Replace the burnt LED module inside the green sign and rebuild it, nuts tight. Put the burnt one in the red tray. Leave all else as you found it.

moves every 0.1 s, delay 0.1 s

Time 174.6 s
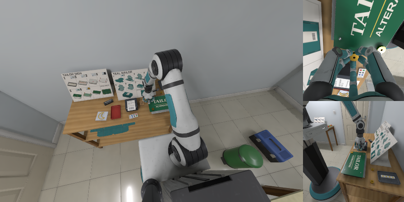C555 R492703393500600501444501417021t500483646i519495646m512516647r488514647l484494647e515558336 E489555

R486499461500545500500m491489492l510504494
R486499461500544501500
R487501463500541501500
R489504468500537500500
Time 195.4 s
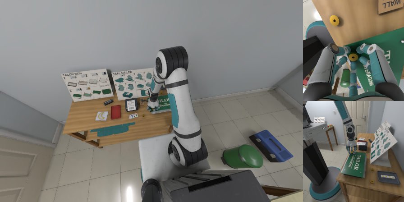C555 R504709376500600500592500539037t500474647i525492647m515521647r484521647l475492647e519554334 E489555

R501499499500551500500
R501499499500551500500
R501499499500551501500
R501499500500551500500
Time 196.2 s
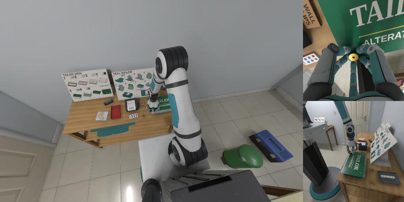C555 R504709376500600501548500412037t500474647i525492647m515521647r484521647l475492647e519554334 E489555

hold
Rt500501500i499500500m499499500r501499500l501500500
Rt500505500i496501500m497496500r503496500l505501500
R501499500500499500500t500505500i495501500m497495500r504495500
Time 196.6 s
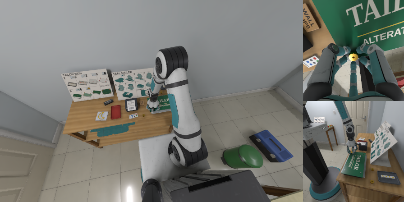C555 R504709376500600500547500412034t500475647i524492647m514520647r485520647l476492647e519554334 E489555

R501499500500498500500t500505500i495501500m497495500r504495500l506502500
R501500499500498500500t500505500i495502500m497495500r504495500l506502500
R501500499500498500500t500505500i495502500m496495500r504495500l506502500
R501499499500498500500i495502500m499499499r501499499l506502499
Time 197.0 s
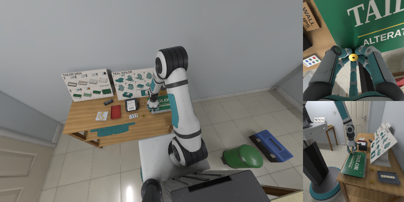C555 R504709376500600500550500413023t500481647i519494647m512515648r489516648l482494648e519554334 E489555

R502499499500484500500t500503498i497501498m497497497r503496497l504502497
R502500499500464500500t500506497i493502496m494492495r506491495l508503495
R501500499500452500500t500509495i488503493m492488493r509488492l513505492
R501499499500449500500t500510495i488503493m492488493r510488492l514506492
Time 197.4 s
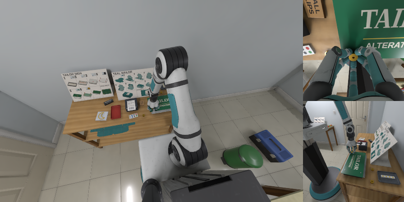C555 R504709376500600500577500436021t500481647i518495647m510515647r489515647l482494647e519554334 E489555

R501499499500449500500l513506493
R501499499500449500500r508488493
R501499499500449500500
R501499500499449500500
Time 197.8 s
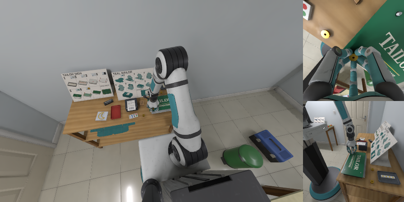C555 R504709376500600500599500517020t500482647i518495646m511514647r489515647l483494647e519554334 E489555

R501499499499449500500
R501499499500449501500
R501498499500449501500
R501498499500448500500
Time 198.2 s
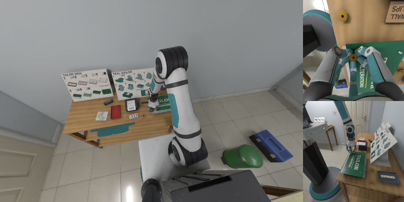C555 R504709376500600500567500575020t500482647i518495646m511514647r489515647l483494647e519555334 E489555

R501499499500447500500
R501499499500446500500
R501499499500446500500i488501494m493489493l512507493
R501499499500447500500
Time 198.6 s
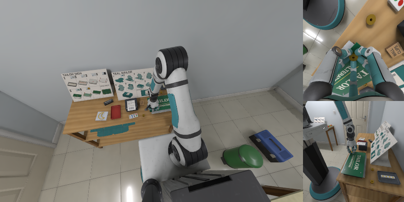C555 R504709376500600500493500600021t500482647i518495646m510515647r489515647l483494647e519555334 E489555

R502498499500447500500
R501498499500446500500
R501499499500446500500
R501499499500447500500
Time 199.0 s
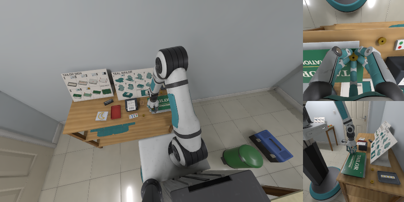C555 R504709376500600500423500564021t500482647i517494646m511514647r489515647l483495647e519554334 E489555

R501498499500447500500
R501498499500446500500
R501499499500446500500
R502499499500447500500
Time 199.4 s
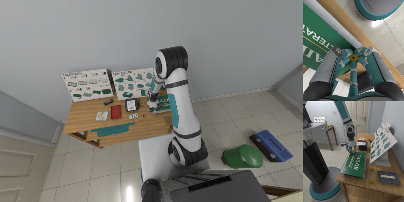C555 R504709376500600500401500489021t500482647i517494646m511514647r489515647l483495647e519554334 E489555

R502498499500448500500
R501498499500449500500
R501499499500449500500
R501498499500449500500
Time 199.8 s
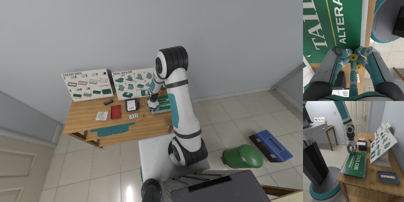C555 R504709376500600500437500422021t500482647i517494646m511514647r489515647l483494647e519554334 E489555

R501498499500449500500
R501499499500449500500
R502498499500460500500
R502498499500480500500i488503494m492490494l513505493
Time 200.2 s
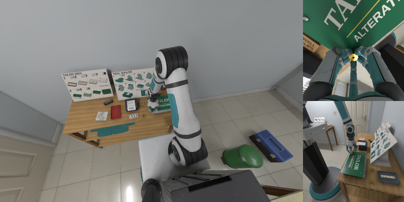C555 R504709376500600500512500401021t500482647i517494646m511514647r489515647l483494647e519554334 E489555

hold
hold
Rt500507496i491502496m495492496r506491495l510505495
R501499499500502500500t500503499i497501499m498497499r502497499l503502499
Rt500499500i501500500m500501500r500501500l500500499
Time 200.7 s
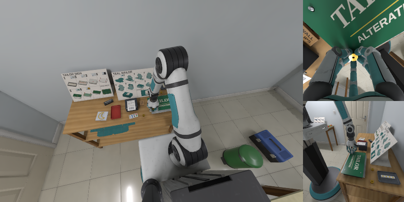C555 R504709376500600500517500401021t500482647i518494646m511514647r489515647l483494647e519554334 E489555

R501499500500506500500l499500500
R501499500500523500500i501500499m500501499r500501499
R501499499501542500500t500499499m500501499r499500499l499500499
R501499499501551500500t500497500i503499500m502502500r498502500l498499500
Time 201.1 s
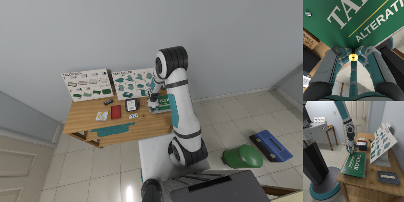C555 R504709376501600500492500400025t500480647i519494646m512516647r489517647l481494647e519554334 E489555

R501499500500552501500t500494499i506498500m504506499r495505499l494497499
R501499500500552501500t500495500m503505500r496505500
R501499499500552500500i503499500r498503500l496499500
R501499499500552500500
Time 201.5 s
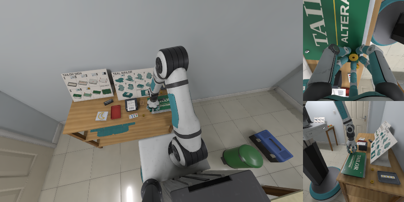C555 R504709376500600500431500428034t500475646i523492646m515520646r485520647l476492646e519554334 E489555

R501499499500552500500
R501499500500552500500
R501499500500552500500
R501499499500552500500l501500500
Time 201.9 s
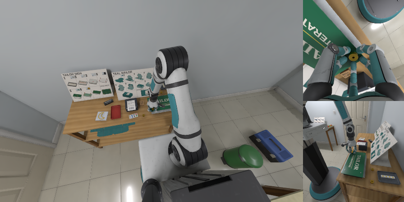C555 R504709376500600500400500498036t500474647i524492646m515521647r485521647l475492647e519554334 E489555

R501499499500549500500
R501499499500531500500
hold
hold
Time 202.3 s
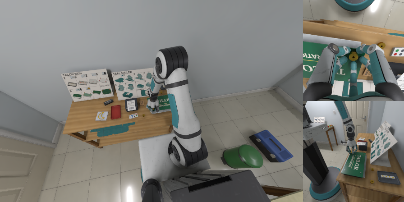C555 R504709376501600500420501560036t500474647i524492646m515521647r485521647l475492647e519554334 E489555

hold
Rt500504500i498501501m498497500r502496500l504501500
R501500499500499501500t500505500i496501501m497496500r503495500l505502500
R501500499500498501500t500505500m497496500r503495500l505502500
Rt500505500i494502500m497496500r504495500l505502500
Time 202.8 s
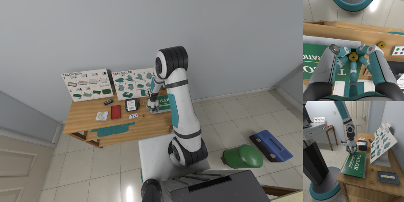C555 R504709376500600500420500559031t500477647i523492647m514519647r486519647l478493647e519554334 E489555

R501500500501498500500t500505500i494502500m497496500r504495500l506502500
R501500500501495501500t500505500i494502500m497495500r502497500l506502500
R501499499500477501500t500502499i497501498m499498499r502497498l503501498
R501500499500458500500t500505496i493502495m496494496r505493495l507503495
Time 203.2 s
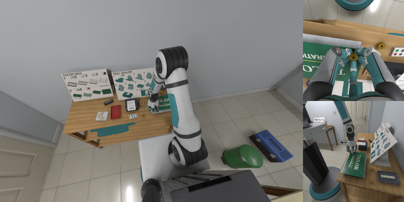C555 R504709376499600500415499552023t500481648i518494648m511516648r489515648l482494648e519554334 E489555

R501500499500450500500t500508495i489503493m493490493r509489493l512504493
R501499499500449500500t500510495i487504493m492489493r509488492l513505493
R501499499500448500500t500509496
R501499499500448500500r509489493l513504493
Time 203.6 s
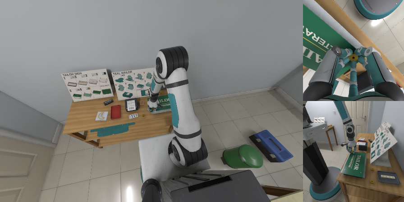C555 R504709376499600500402499481021t500482646i517494646m510515647r489514647l483495647e519554334 E489555

R501499499500448500500
R501499499500448500500
R501499499500448500500
R501499500500448500500
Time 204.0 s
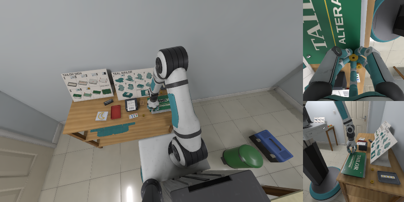C555 R504709376500600499444499417021t500482647i517494646m510515647r489514647l483495647e519555334 E489555

R501499500500448500500
R501498499500452500500
R501492499500472500500
R500485499500494501500
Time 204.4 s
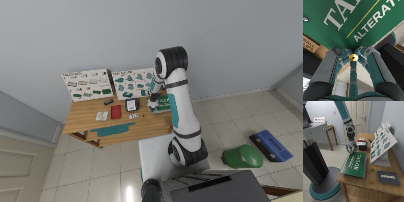C555 R504709376501600499512499401021t500482647i517494646m510515647r489514647l483495647e519554333 E489555

R494484497500506501500
R485487494500510500500
R471493490500513500500
R458497487500517500500
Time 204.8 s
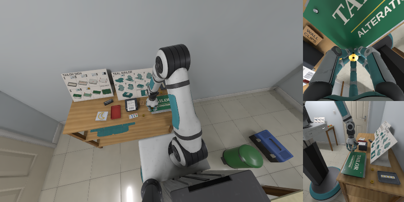C555 R500703375500600499506499400021t500482647i517494646m511515647r489514647l483495647e518551330 E489555

R449499484500520500500
R444499482500521500500
R443499481500522501500
R443499481500522501500
